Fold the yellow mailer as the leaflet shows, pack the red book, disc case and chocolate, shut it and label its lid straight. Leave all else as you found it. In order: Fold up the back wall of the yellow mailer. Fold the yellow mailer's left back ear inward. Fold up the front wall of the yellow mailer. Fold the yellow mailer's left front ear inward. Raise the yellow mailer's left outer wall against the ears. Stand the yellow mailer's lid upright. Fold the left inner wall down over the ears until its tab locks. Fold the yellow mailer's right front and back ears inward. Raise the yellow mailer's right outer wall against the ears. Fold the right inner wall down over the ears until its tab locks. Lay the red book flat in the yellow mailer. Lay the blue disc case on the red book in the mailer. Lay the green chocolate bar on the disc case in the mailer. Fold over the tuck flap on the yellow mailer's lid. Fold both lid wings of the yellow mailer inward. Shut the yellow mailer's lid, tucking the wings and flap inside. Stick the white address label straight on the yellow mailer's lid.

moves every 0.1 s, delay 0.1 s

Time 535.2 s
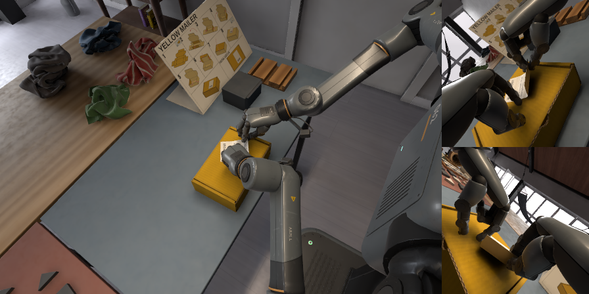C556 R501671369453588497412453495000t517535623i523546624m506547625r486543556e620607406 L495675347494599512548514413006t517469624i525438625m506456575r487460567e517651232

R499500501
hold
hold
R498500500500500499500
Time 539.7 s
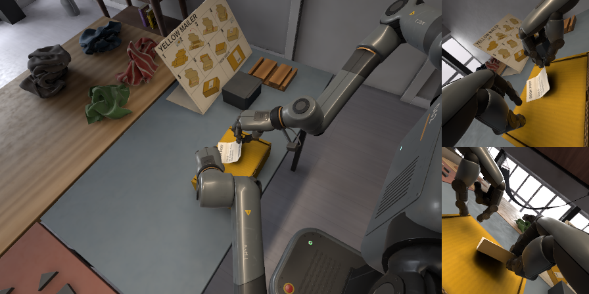C556 R497668366461591510412460524000t517535623i523546623m506547625r486543556e606607408 L478666341495598521523521405007t516470624i525438625m506456575r487460567e502640221

R500501495501507501500
R500501496501507502500
R499501496501507502500
R499501496501507501500
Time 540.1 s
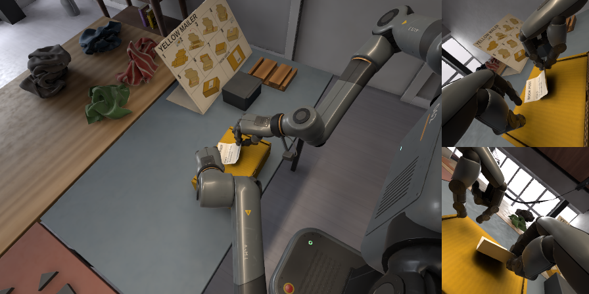C556 R497668364461591515416458533000t517535623i523546623m506547625r486543556e603612406 L478666341495598521523521405007t516470624i525438625m506456575r487460567e502640221

R500501496501506501500
R502502496501504503500
R504504496501501504500e500504498
R505505497502500504500
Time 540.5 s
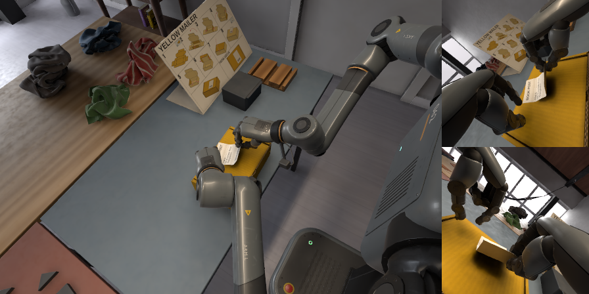C556 R497669362460589520420455540000t517535623i523546623m506547625r486543556e601617404 L478666341495598521523521405007t516470624i525438625m506456575r487460567e502640221

R504504498502500504500
R504504497502500504500
R504504497502500504500
R504504497502499504500
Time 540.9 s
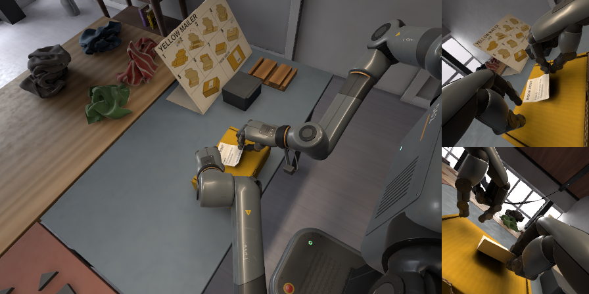C556 R499671361454586522423449539000t517535623i523546623m506547625r486543556e602619403 L478666341495598521523521405007t516470624i525438625m506456575r487460567e502640221

R504504498502499504500
R503504498502499504500
R503504497502499504500
R504504497502499504500
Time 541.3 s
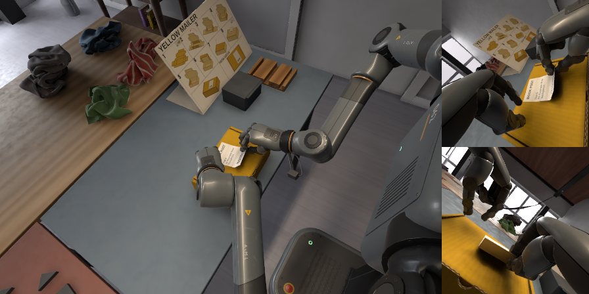C556 R500672360449582524426443536000t517535623i523546623m506547625r486543556e603621402 L478666341495598521523521405007t516470624i525438625m506456575r487460567e502640221

R504503498502500503500
R502502498501500502500
hold
hold
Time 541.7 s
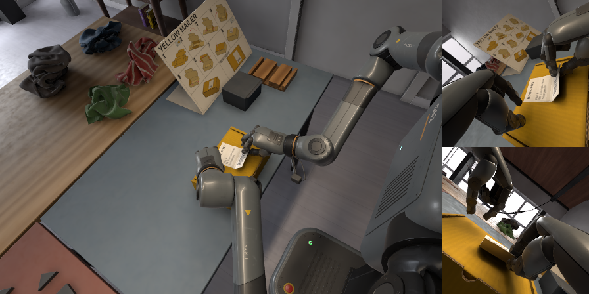C556 R502674359445579526429439534000t517535623i523546623m506547625r486543556e604622401 L478666341495598521523521405007t516470624i525438625m506456575r487460567e502640221

R500499500
hold
hold
hold
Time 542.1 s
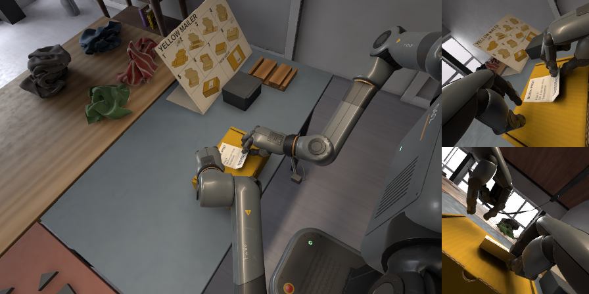C556 R502674359444579526429439534000t517535623i523546623m506547625r486543556e604622401 L478666341495598521523521405007t516470624i525438625m506456575r487460567e502640221

R501499500
hold
hold
hold
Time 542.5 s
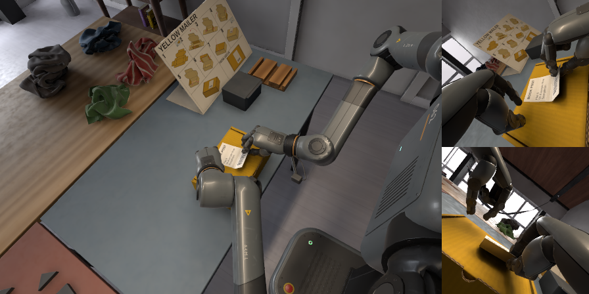C556 R502673359444579526429439534000t517535623i523546623m506547625r486543556e604622401 L478666341495598521523521405007t516470624i525438625m506456575r487460567e502640221

R502500499500502500500
R503500498500504500500
R503500497500504500500
R503500496500504500500
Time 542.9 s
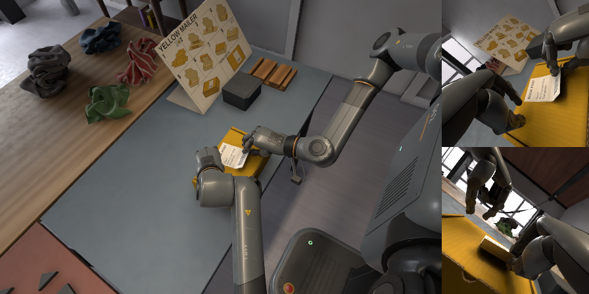C556 R502673359445579527430439536000t517535623i523546623m506547625r486543556e604624400 L478666341495598521523521405007t516470624i525438625m506456575r487460567e502640221

R503499497500504500500
R503500497500504499500
R503500497500504499500
R503500497501504500500e495505496
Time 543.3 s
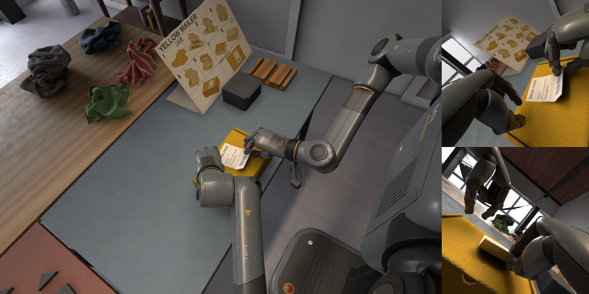C556 R503673358447579531432439541000t517535623i523546623m506547625r486543556e604627398 L478666341495598521523521405007t516470624i525438625m506456575r487460567e502640221

hold
R500500499500501500500
hold
hold
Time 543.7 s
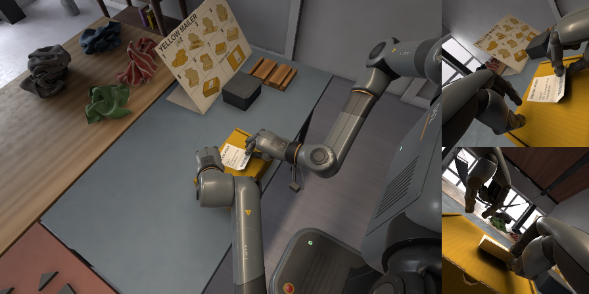C556 R504673357448579533434439543000t517535623i523546623m506547625r486543556e602628397 L478666341495598521523521405007t516470624i525438625m506456575r487460567e502640221

L505502498498504500500
L511504496497507500500
L513505496497508499500
L512506496497508499500
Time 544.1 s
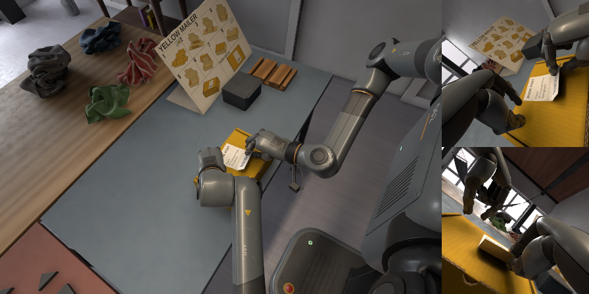C556 R504673357449579533434439543000t517535623i523546623m506547625r486543556e602628397 L480667341496598519518519404007t516470624i525438625m506456575r487460567e501639221

L512506496497509500500
L511506496497508500500
L507507497498505499500
L503508499
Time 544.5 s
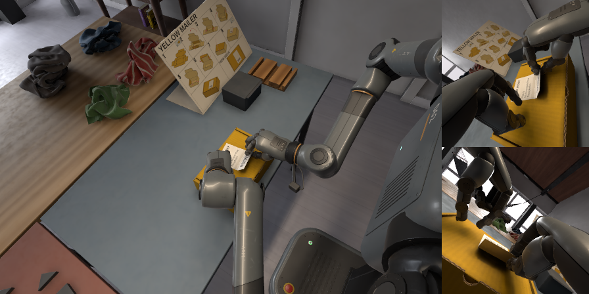C556 R504673357449579533434439543000t517535623i523546623m506547625r486543556e602628397 L486670339498599514506514401007t516470624i525438625m506456575r487460567e498636219

L500509500
L500510500
L500507500
L500504500
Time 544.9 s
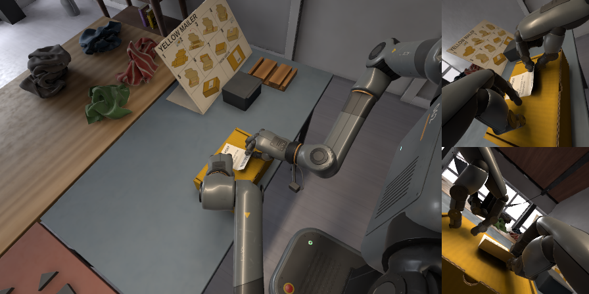C556 R504673357449579533434439543000t517535623i523546623m506547625r486543556e602628397 L486674339500599514505514401007t516470624i525438625m506456575r487460567e499636219

L500503500t500499499
L500505500
R500500500 L500506500
L500507500t501499500
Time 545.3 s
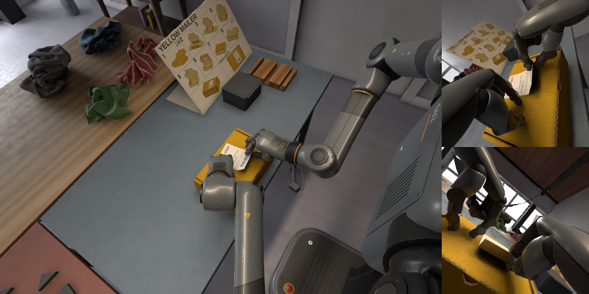C556 R504673357449579533434439543000t517535623i523546623m506547625r486543556e602628397 L486675339499599514504514401007t516470623i525438625m506456575r487460567e499637219

hold
Rt502516495m500494497
Rt503518493i499488494m500493496
Rt503521492i499486493m500492495 Lt502499501
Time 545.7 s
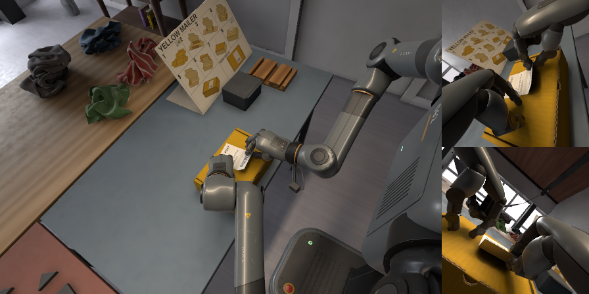C556 R504673357448579533434439543000t517535623i523546623m506547625r486543556e602628397 L486675339499599514504514401006t516470623i525438625m506456575r487460567e499637220

Rt502515495i499490495m500495497
R498498502498500497500t503517495i499488495m500493497
R496496503497500495500t503519493i499487494m500492496 Lt502499500
R496495503496500495500t503518494i499488494m500493496
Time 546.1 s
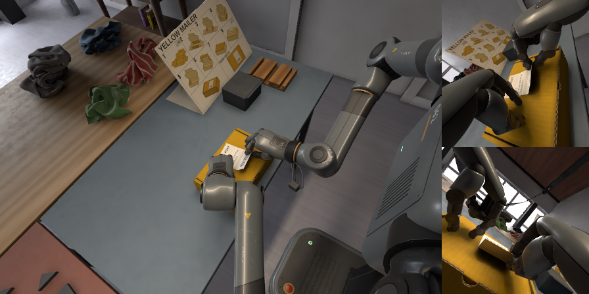C556 R504673357451581532432441544000t517535623i523546623m506547625r486543556e602628397 L486675339499599514504514401006t516470624i525438625m506456575r487460567e499637220

R496496504496500495500t502515495i499490496m500495497 Lt502499500
R496496504497500495500
R497497503498501496500
R497497502498501497500
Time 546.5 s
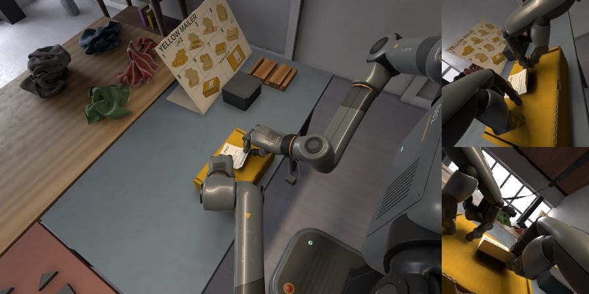C556 R503671358457586528428449547000t517535623i523546623m506547625r486543556e602626398 L486675338499599514504514401006t516470624i525438625m506456575r487460567e499637220

R497497502498500497500 L500507500
R497497503498500497500
R497497503498501497500 Lt503499500
R497497502498501497500
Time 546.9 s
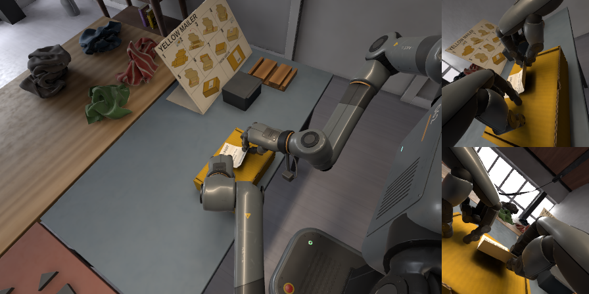C556 R502670359461589526426453549000t517535623i523546623m506547625r486543556e601625399 L486675338499599514504514401006t517469624i525438625m506456575r487460567e499637220

R497497502498500498500
R497497502498500498500
R497497503499500498500
R497496503499500498500
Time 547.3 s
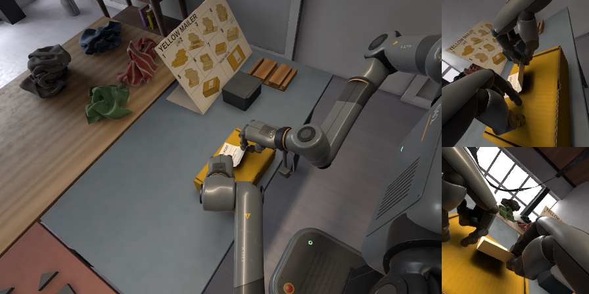C556 R501668359465591523425458550000t517535623i523546623m506547625r486543556e600624399 L486675338499599514504514401006t517469623i525438625m506456575r487460567e499637220

R498497502499500498500
Lt502500501
R499500501
hold
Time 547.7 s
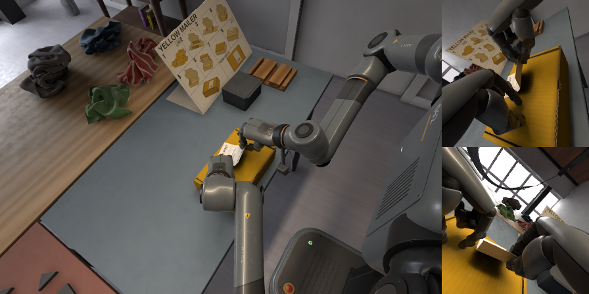C556 R500667360466591523424459551000t517535623i523546623m506547625r486543556e600624400 L486675338499599514504514401006t517469624i525438625m506456575r487460567e499637219

hold
hold
hold
R499501501
R499502502 Lt502500500
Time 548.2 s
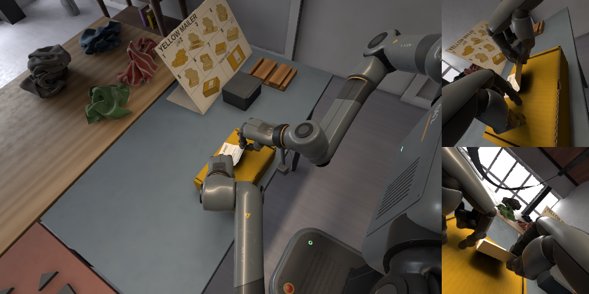C556 R500667360466591523424459551000t517535623i523546623m506547625r486543556e600624400 L486675338499599514504514401006t517469624i525438625m506456575r487460567e499637220

hold
hold
hold
R499499501
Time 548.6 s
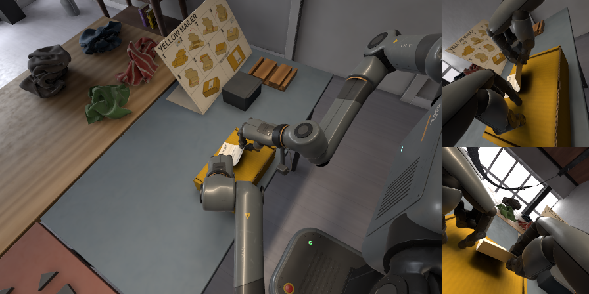C556 R500667360466591523424459551000t517535623i523546623m506547625r486543556e600624400 L486675338499599514504514401006t517469624i525438625m506456575r487460567e499637220

R499497501
R499497501499501500500
R499497501e497498502 Lt501500499
R499497501500501500500
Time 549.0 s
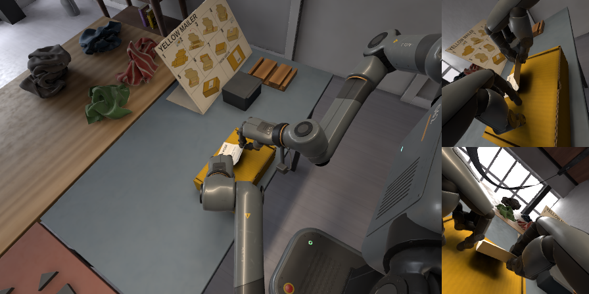C556 R500666360466592522424460552000t517535623i523546623m506547625r486543556e600623400 L486675338499599514504514401006t517469624i525438625m506456575r487460567e499637220

R499497502
R499497501500502500500
R499496501500503500500 Lt501500501
R499496501500503500500
